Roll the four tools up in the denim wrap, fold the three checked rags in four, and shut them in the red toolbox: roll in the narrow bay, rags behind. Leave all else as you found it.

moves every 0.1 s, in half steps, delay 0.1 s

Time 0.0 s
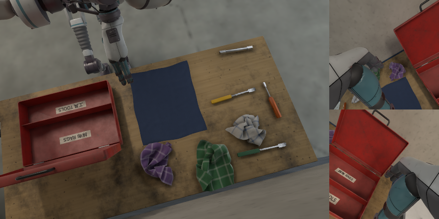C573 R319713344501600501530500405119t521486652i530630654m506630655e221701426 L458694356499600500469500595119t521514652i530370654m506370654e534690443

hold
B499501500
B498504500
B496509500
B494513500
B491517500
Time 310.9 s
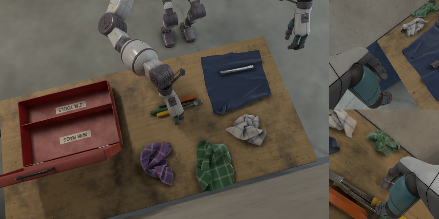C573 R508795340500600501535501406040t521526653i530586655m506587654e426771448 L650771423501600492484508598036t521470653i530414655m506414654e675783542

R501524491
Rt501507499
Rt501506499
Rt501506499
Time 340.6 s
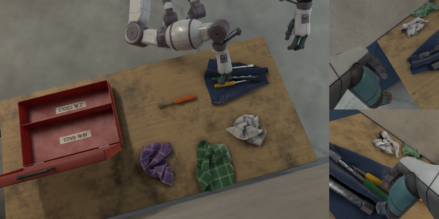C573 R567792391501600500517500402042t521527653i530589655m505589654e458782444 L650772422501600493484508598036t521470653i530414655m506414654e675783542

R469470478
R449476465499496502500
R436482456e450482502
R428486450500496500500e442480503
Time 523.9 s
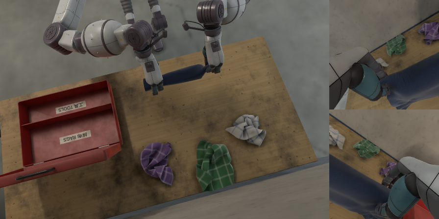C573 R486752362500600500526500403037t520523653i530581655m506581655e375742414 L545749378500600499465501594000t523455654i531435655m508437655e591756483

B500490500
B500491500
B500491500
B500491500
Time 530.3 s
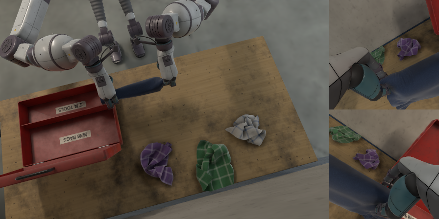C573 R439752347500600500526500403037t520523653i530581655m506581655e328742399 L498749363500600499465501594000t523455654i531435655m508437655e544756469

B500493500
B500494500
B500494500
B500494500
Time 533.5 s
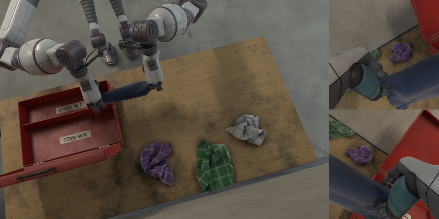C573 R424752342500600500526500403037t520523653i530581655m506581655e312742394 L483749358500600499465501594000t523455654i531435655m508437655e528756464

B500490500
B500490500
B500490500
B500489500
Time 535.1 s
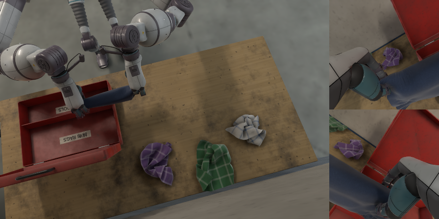C573 R407752337500600500526500403037t520523653i530581655m506581655e296742389 L466749353500600499465501594000t523455654i531435655m508437655e512756459

B500489500
B500489500
B500490500
B500490500
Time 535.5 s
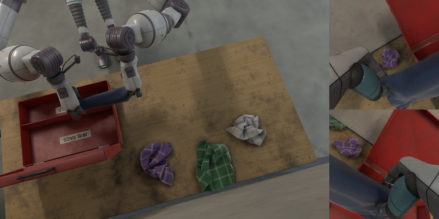C573 R402752336500600500526500403037t520523653i530581655m506581655e292742388 L462749352500600499465501594000t523455654i531435655m508437655e508756457

B500490500
B500491500
B500491500
B500492500
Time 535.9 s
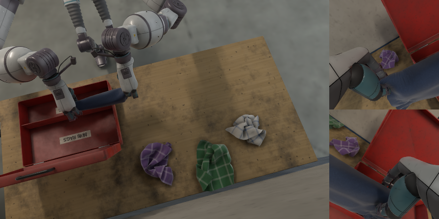C573 R399752334500600500526500403037t520523653i530581655m506581655e288742387 L458749351500600499465501594000t523455654i531435655m508437655e504756456

B500492500
B500493500
B500493500
B500494500
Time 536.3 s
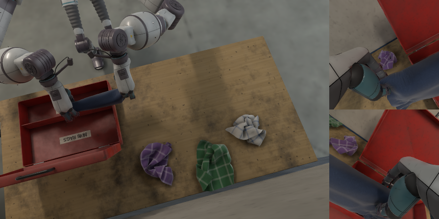C573 R396752334500600500526500403037t520523653i530581655m506581655e285742386 L455749350500600499465501594000t523455654i531435655m508437655e501756455

B500495500
B500495500
B500496501
B500496501
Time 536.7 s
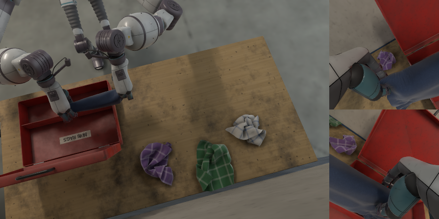C573 R394752333500600500526500403037t520523653i530581655m506581655e283742385 L453749349500600499465501594000t523455654i531435655m508437655e499756454

B500497500
hold
B500499500
hold
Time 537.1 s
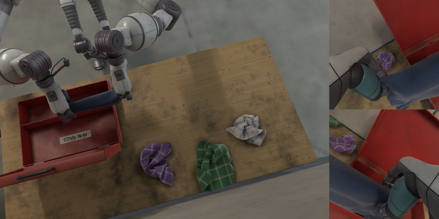C573 R393752333500600500526500403037t520523653i530581655m506581655e282742385 L452749349500600499465501594000t523455654i531435655m508437655e497756454

B500498500
B500495500
B500493500
B500494500
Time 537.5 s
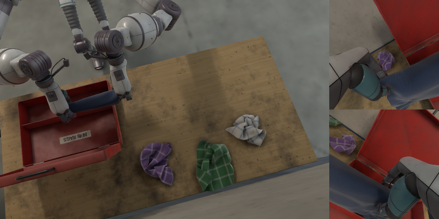C573 R392751332500600500526500403037t520523653i530581655m506581655e281742384 L451749349500600499465501594000t523455654i531435655m508437655e497756454

hold
B500499500
B500499500
B500498500
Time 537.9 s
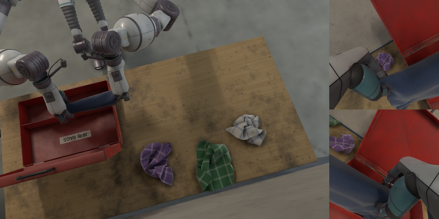C573 R391752332500600500526500403037t520523653i530581655m506581655e279742384 L450749348500600499465501594000t523455654i531435655m508437655e495756453

B500497500
B500496500
B500495500
B500495500
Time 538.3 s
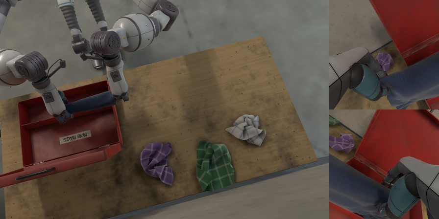C573 R389752331500600500526500403037t520523653i530581655m506581655e278742383 L448749348500600499465501594000t523455654i531435655m508437655e493756453

B500494500
B500493500
B500493500
B500492500
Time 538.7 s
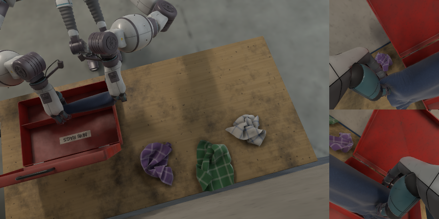C573 R387752331500600500526500403037t520523653i530581655m506581655e276742383 L446749347500600499465501594000t523455654i531435655m508437655e492756452

B500492500
B500491500
B500491500
B500490500
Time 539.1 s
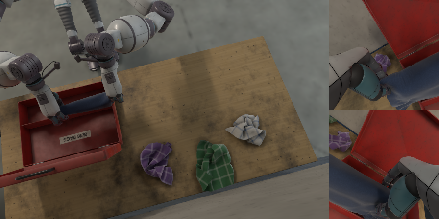C573 R384752330500600500526500403037t520523653i530581655m506581655e273742382 L443749346500600499465501594000t523455654i531435655m508437655e488756451

B500490500
B500490500
B500489500
B500489500
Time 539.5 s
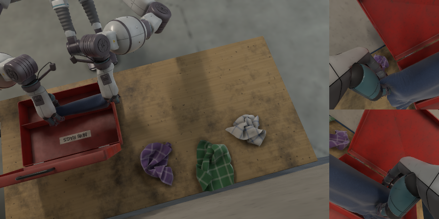C573 R380752328500600500526500403037t520523653i530581655m506581655e269742381 L439749345500600499465501594000t523455654i531435655m508437655e485756450

B500488500
B500489500
B500488500
B500488500
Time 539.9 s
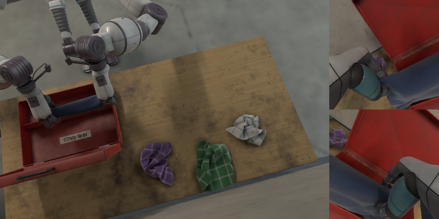C573 R375752327500600500526500403037t520523653i530581655m506581655e265742379 L434749343500600499465501594000t523455654i531435655m508437655e480756449

B500488501
B500489501
B500489500
B500489500
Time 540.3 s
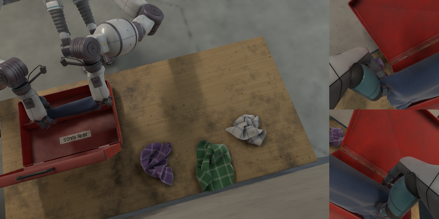C573 R371752326500600500526500403037t520523653i530581655m506581655e260742378 L430749342500600499465501594000t523455654i531435655m508437655e476756448

B500489500
B500489500
B500489500
B500489500
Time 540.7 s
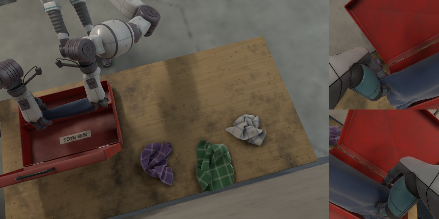C573 R367752324500600500526500403037t520523653i530581655m506581655e256742376 L426749341500600499465501594000t523455654i531435655m508437655e471756446

B500490500
B500491500
B500491500
B500491500
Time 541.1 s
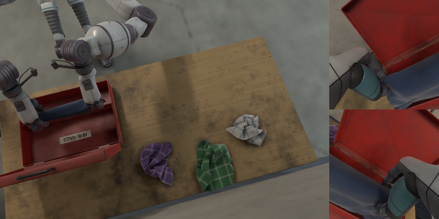C573 R363752323500600500526500403037t520523653i530581655m506581655e252742375 L422749339500600499465501594000t523455654i531435655m508437655e467756445

B500492500
B500493500
B500493500
B500493500
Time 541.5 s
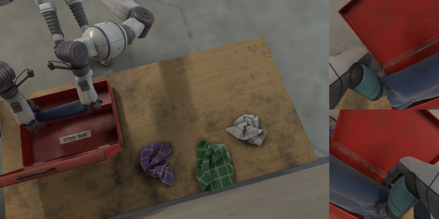C573 R360752322500600500526500403037t520523653i530581655m506581655e249742374 L419749338500600499465501594000t523455654i531435655m508437655e464756444

B500494500
B500495500
B500496500
B500497500
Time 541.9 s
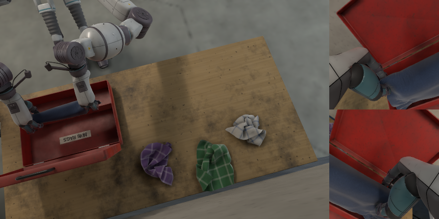C573 R357752321500600500526500403037t520523653i530581655m506581655e246742373 L416749338500600499465501594000t523455654i531435655m508437655e462756443

B500498500
B500498500
hold
hold
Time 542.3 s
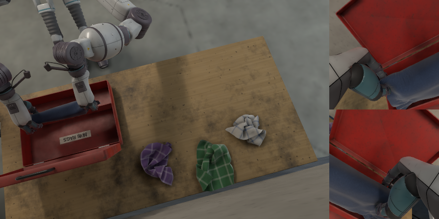C573 R357752321500600500526500403037t520523653i530581655m506581655e245742373 L416749337500600499465501594000t523455654i531435655m508437655e461756443

hold
hold
R499498497 L499500497
R497500493 L498500492
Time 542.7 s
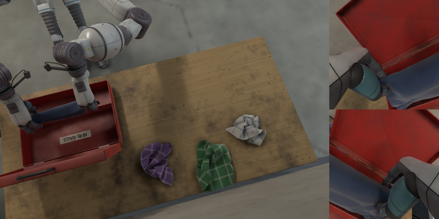C573 R357752321500600500526500403037t520523653i530581655m506581655e245742373 L416749337500600499465501594000t523455654i531435655m508437655e461756443

R494504484 L495504482
R493506475 L494506474
R492508470500502500500 L493510468500502500500
R490512469 L491510467
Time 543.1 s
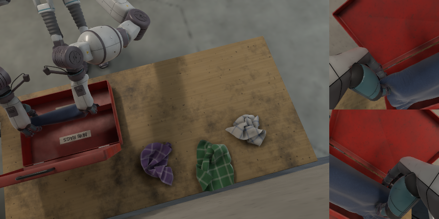C573 R356753317500600500526500403037t521523653i530581655m506581655e245743373 L415750333500600500465500594000t523455654i531435655m508437655e459756441

R491518474 L494518474
R491526484 L494524481
R495532494 L494532491
R494536498500502500500 L495536497498502499500
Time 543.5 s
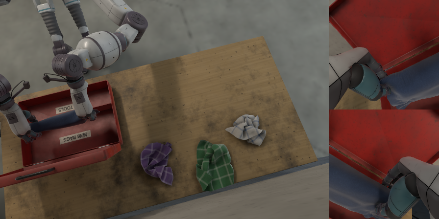C573 R354758313500600500525500403037t521523653i530581655m506581655e245745373 L413755328500600500466500594000t523455654i531435655m508437655e456757438

R494538501 L497540501
R493538503e487514505 L496538502
R492532509 L494534508
R490526515 L493528514
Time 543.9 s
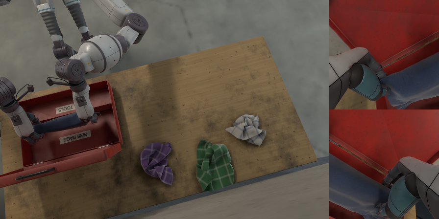C573 R353766313500600500524500403037t521523653i530581655m506581655e243749374 L412763328501600499467501594000t523455654i531435655m508437655e456762440

R490518525 L491518523e512512518
R490510532500502500500 L490510532e515508520
R488504538 L490508539
R488504543 L489506541
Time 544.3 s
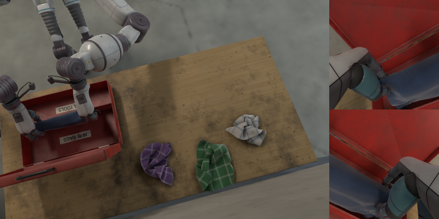C573 R351770318501600500524499403037t520523653i530581655m506581655e239751376 L410767333501600499467501594000t523455654i531435655m508437655e458765443

R487504540 L489504541
R487504540 L487502540502502501500
R487502540 L489504541
R486502541e478500507 L489502541
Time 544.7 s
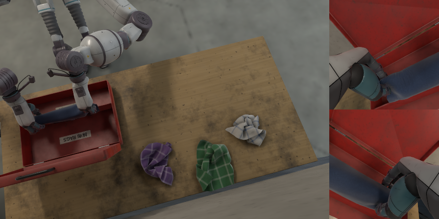C573 R349771326501600499524499403037t520523653i530581655m506581655e235753378 L408768341500600499467501594000t523455654i531435655m508437655e460768447

R487502540e478498507 L488502543
R487502540e481500506 L486502541
R487502540e483502507 L487504540
R488506538 L489506536
